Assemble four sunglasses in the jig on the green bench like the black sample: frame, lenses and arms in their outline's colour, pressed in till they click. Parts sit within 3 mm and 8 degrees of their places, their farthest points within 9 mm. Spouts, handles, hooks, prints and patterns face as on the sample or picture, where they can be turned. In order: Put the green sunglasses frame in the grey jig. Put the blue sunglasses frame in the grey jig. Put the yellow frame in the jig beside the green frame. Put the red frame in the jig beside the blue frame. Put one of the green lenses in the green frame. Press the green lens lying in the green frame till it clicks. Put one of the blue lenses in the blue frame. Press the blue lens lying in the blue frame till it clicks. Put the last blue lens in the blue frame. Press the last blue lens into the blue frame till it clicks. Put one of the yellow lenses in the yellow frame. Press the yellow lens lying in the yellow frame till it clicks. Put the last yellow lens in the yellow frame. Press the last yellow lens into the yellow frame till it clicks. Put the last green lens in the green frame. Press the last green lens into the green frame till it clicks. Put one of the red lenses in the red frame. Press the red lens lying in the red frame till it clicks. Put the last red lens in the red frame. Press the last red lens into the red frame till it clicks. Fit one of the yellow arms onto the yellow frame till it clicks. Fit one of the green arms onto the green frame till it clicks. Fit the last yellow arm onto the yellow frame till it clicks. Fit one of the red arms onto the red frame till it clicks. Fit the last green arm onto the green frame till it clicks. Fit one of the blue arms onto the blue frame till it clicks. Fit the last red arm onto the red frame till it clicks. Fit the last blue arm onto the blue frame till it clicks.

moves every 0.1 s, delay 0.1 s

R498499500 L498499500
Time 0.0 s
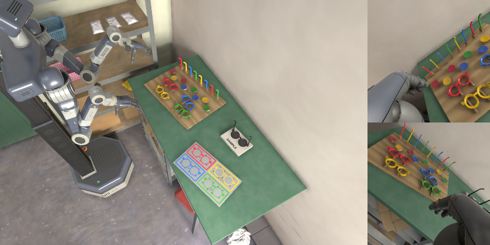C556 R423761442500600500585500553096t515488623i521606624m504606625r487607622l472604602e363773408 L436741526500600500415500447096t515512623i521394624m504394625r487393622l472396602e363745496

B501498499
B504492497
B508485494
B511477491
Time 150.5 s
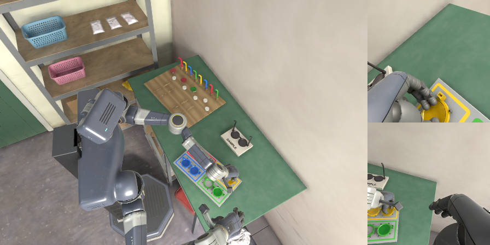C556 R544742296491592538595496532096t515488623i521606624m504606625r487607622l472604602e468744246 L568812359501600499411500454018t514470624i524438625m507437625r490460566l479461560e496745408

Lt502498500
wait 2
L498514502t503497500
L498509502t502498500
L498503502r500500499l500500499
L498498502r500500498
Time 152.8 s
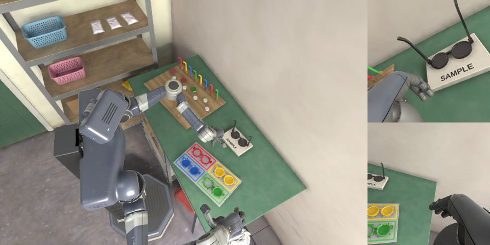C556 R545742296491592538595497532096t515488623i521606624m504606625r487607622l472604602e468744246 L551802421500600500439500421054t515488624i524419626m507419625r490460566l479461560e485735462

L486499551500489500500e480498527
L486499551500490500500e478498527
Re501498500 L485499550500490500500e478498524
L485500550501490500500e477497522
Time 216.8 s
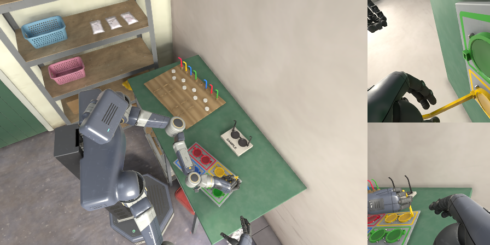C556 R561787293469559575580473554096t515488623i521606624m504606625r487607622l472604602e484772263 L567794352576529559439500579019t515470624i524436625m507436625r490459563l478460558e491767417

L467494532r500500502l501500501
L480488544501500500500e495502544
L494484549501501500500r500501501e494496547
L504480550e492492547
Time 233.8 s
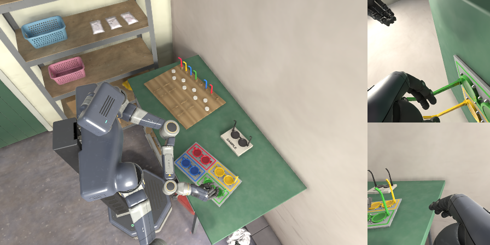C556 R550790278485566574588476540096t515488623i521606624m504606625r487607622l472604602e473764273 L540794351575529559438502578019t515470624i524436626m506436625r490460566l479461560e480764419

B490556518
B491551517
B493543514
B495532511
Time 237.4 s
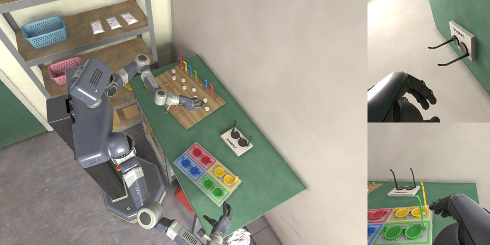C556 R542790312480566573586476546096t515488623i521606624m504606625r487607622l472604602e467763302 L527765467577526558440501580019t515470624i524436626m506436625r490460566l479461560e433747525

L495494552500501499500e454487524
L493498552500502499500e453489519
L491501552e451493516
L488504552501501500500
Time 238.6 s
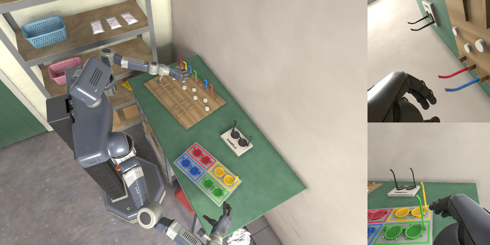C556 R542790312480566573586476546096t515488623i521606624m504606625r487607622l472604602e468763302 L509777532581524553445500584019t515470624i524436626m506436625r490460566l479461560e378746533

L480518545500501499500
L480518544500501499500
L481518543500502500500
L484518541
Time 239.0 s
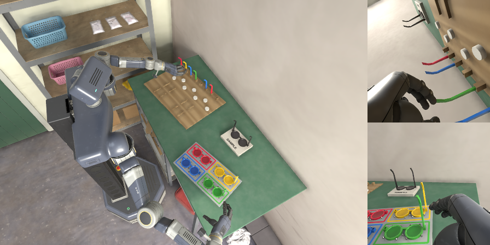C556 R542790312480566573586476546096t515488623i521606624m504606625r487607622l472604602e468763302 L501785551583523551447501585019t515470624i524436626m506436625r490460566l479461560e373750531

L488518538501501500500
L496517532
L504516526
L508513516
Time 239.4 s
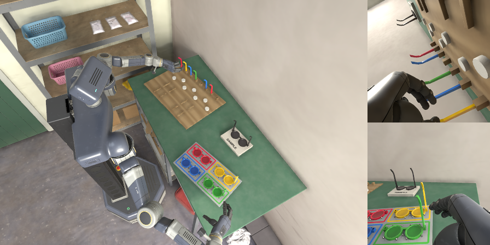C556 R542790312480566573586476546096t515488623i521606624m504606625r487607622l472604602e468763302 L499793566583523550448500586019t515470624i524436626m506436625r490460566l479461560e378754531

L508508508
L505504503
hold
hold
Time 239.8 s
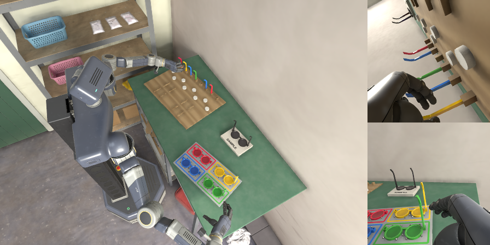C556 R542790312480566573586476546096t515488623i521606624m504606625r487607622l472604602e468763302 L501795568583523551448500586019t515470624i524436626m506436625r490460566l479461560e382756532

hold
L504498502
L509498504500501499500
L510499505
L508499505
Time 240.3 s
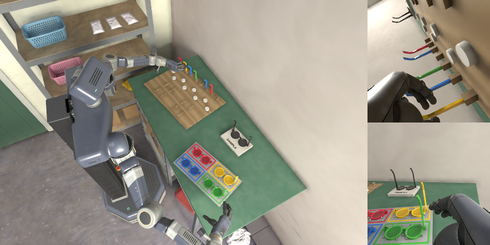C556 R542790312480566573586476546096t515488623i521606624m504606625r487607622l472604602e468763302 L504795570584522550449500586019t515470624i524436626m506436625r490460566l479461560e386756532

L504499503
hold
L499499500
Lt500496500i500505500m500504500
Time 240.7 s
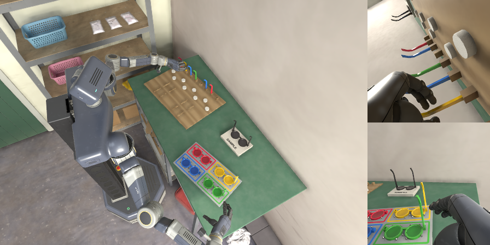C556 R542790312480566573586476546096t515488623i521606624m504606625r487607622l472604602e468763302 L506795571584522550449500586019t515470624i524436626m506436625r490460566l479461560e388756532

hold
Lt500496500i500506500m500504500
Lt500496500i500506500m500505500
Lt499496500i500506500
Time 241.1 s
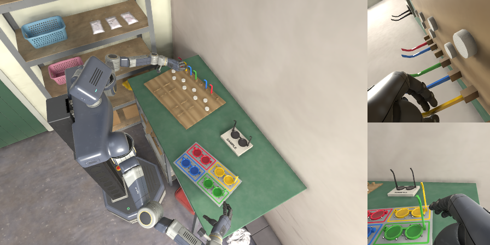C556 R542790312480566573586476546096t515488623i521606624m504606625r487607622l472604602e468763302 L506795571584522550449500586008t516465624i524442626m506441625r490460566l479461560e388756532

Lt499496500i500506500m500505500
Lt500496500i500505499m500505500
Lt500501500i499502499m500505500
Lt500497499i499503499m500500499
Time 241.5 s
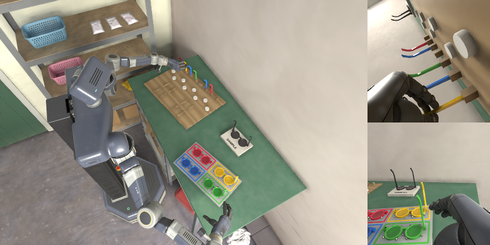C556 R542790312480566573586476546096t515488623i521606624m504606625r487607622l472604602e468763302 L506795571584522550449500586002t515464625i525447626m506447626r490460566l479461560e388756532

Lt500495498i499503499m500499499r500500498l500500499
Ll500500498
Lr500500497
Lm500501500r500499498l500499498
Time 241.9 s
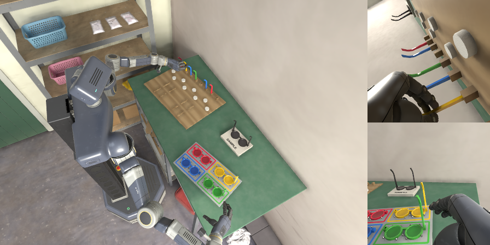C556 R542790312480566573586476546096t515488623i521606624m504606625r487607622l472604602e468763302 L506795571584522550449500586002t515463624i524446626m506445625r490460564l479461558e388756532

hold
hold
L498493500
L498484500
L495471498
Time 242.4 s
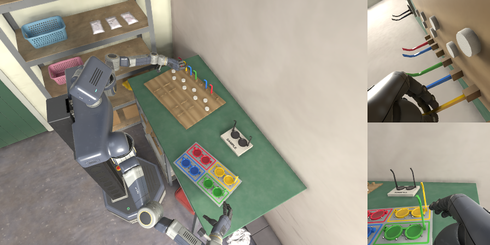C556 R542790312480566573586476546096t515488623i521606624m504606625r487607622l472604602e468763302 L506792571584522550449500586002t515463624i524446626m506446625r491459563l479460557e387754533

L491464492
L487471476
L487483459500499500500
L493490450
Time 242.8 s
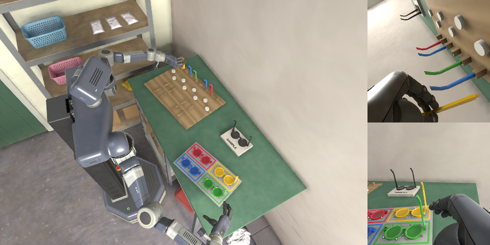C556 R542790312480566573586476546096t515488623i521606624m504606625r487607622l472604602e468763302 L501780560583522551448500585002t515463624i524447626m506445625r491459563l479460557e376747532

L501493447500499500500
L505495445500499501500
L506496445499499501500
L506495446499499500500
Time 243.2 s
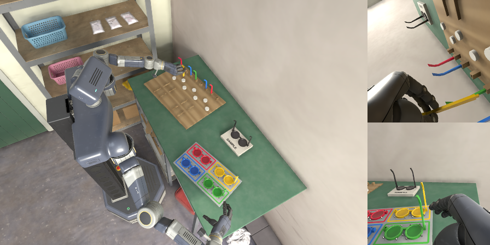C556 R542790312480566573586476546096t515488623i521606624m504606625r487607622l472604602e468763302 L503777537582523552446500584002t515463624i524447626m506445625r491459563l479460557e372746531

L506495446500499500500
L506495446500498500500
L506495446
L506496446500499500500e526518502
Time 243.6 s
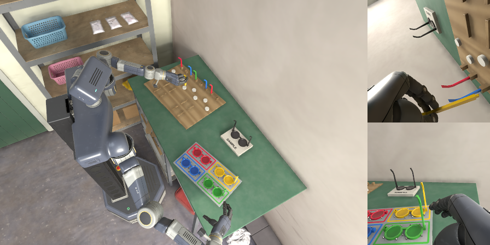C556 R542790312480566573586476546096t515488623i521606624m504606625r487607622l472604602e468763302 L507775512581524554444500583002t515463624i524447626m506445625r491459563l479460557e379750532

L506496446500498500500e533521501
L507496447499498500500e540521499
L508496447499498500500
L509498447500498500500
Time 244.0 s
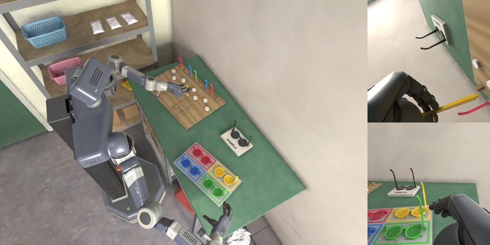C556 R542790312480566573586476546096t515488623i521606624m504606625r487607622l472604602e468763302 L511774488579524556442501581002t515463624i524447626m506445625r491459563l479460557e397760532

L509499447500498500500
L511499448e559519478
L512500448500498500500e561515472
L513502448500498500500e559513465
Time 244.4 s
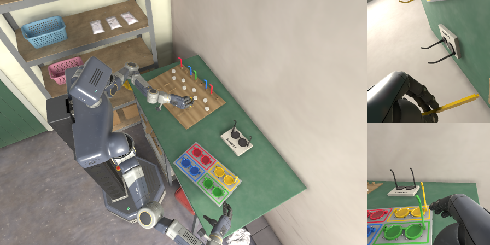C556 R542790312480566573586476546096t515488623i521606624m504606625r487607622l472604602e468763302 L516774465577525558440500580002t515463624i524447626m506445625r491459563l479460557e423768522

L514503448e553511460
L516503449500499500500e549508457
L517504449500498500500e545504454
L517505449t501497500m500502499e539501452
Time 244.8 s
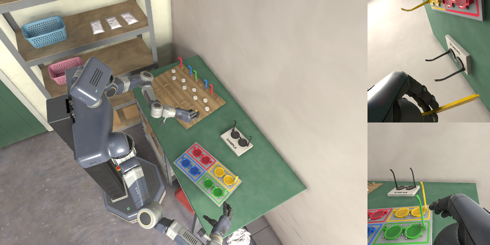C556 R542790312480566573586476546096t515488623i521606624m504606625r487607622l472604602e467764302 L524776442575525561437500578002t515463624i524447626m506445625r491459563l479460557e445772504

L518505449499499500500e534498452
L519506449499499500500e530496450
L519506450e525494449
L519506450499499500500e520493449
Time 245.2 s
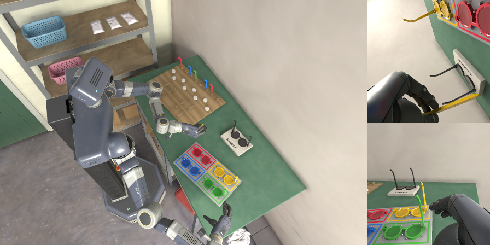C556 R543790312480566573586476546096t515488623i521606624m504606625r487607622l472604602e467764302 L533779419574526563435500576002t515463625i524447626m506445625r491459563l479460557e459771482

L519506450e516491447
L519506450500499500500e511489446
L520506451500499500500e507487444
L519507453e502488446
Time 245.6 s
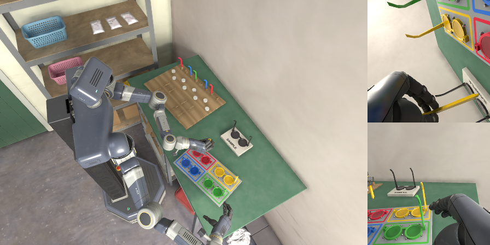C556 R543790312480566573586476546096t515488623i521606624m504606625r487607622l472604602e467764302 L543782397571527565433500574002t515463625i524447626m506445625r491459563l479460557e464766457

L518507455499500500500e497487445
L516510460e493487446
L513512467499500499500
L507514482
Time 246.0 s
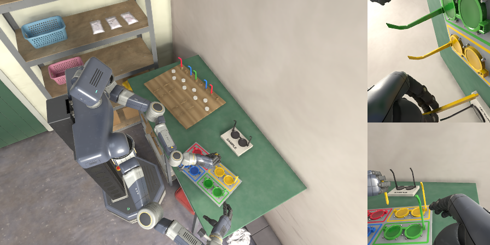C556 R543790312480566573586476546096t515488623i521606624m504606625r487607622l472604602e467764302 L550787379570527566431500573002t515463625i524447626m506445625r491459563l479460557e461761434

L502513496
L500508502
hold
hold
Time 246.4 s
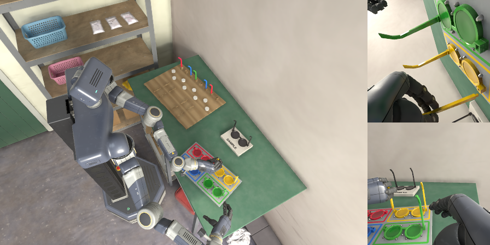C556 R543790312480566573586476546096t515488623i521606624m504606625r487607622l472604602e467764302 L551791378571527566432501573002t515463625i524447626m506445625r491459563l479460557e460762431

hold
L499499500498498499500
L499498501497496497500
L499498501497496496500
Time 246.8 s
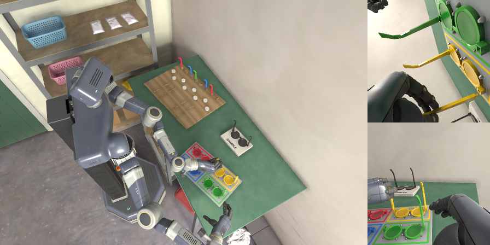C556 R543790312480566573586476546096t515488623i521606624m504606625r487607622l472604602e467764302 L551791378569527567430504571002t515463625i524447626m506445625r491459563l479460557e459761429

L499499500497497497500
L499500501498498498500
L499501501
L498502501
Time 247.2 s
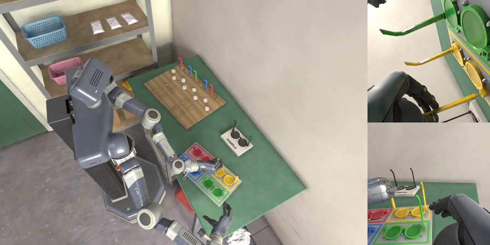C556 R543790312480566573586476546096t515488623i521606624m504606625r487607622l472604602e467764302 L551791377568527568428508569002t515463625i524447626m506445625r491459563l479460557e457761426

L498502501
L498502502
L498502501
L498502501
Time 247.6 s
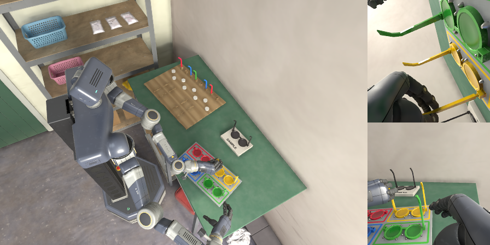C556 R543790312480566573586476546096t515488623i521606624m504606625r487607622l472604602e467764302 L551793377568527568428508569002t515463625i524447626m506445625r491459563l479460557e457761426

L498502501
hold
hold
hold
hold
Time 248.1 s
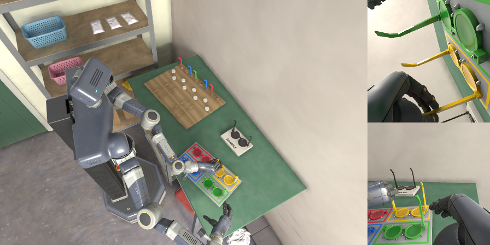C556 R543790312480566573586476546096t515488623i521606624m504606625r487607622l472604602e467764302 L551794377568527568428508569002t515463625i524447626m506445625r491459563l479460557e457762425

hold
hold
L498499502
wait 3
L498499502502504502500t503484494i498507498m499507497
L497499503503509503500t505468485i496515494m499514492r499500498l500500499
